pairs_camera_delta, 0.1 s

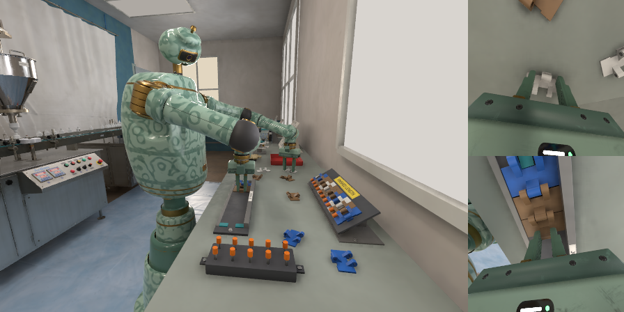R 33 140 944, 1 97 23, 99 3 -14, 19. L 317 75 1255, 1 98 21, -80 -12 59, 42. Base. Camera 365, -2 -98 -21

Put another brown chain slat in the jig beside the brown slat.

R: position x=+1 y=+1 z=+0 rotation rx=-0.1 ry=+0.1 rz=-0.4 grip=+17 | L: position x=+1 y=+1 z=+0 rotation rx=+0.0 ry=+0.5 rz=+0.1 grip=-31 | base forward=+0 left=+0 turn_left=+0.0
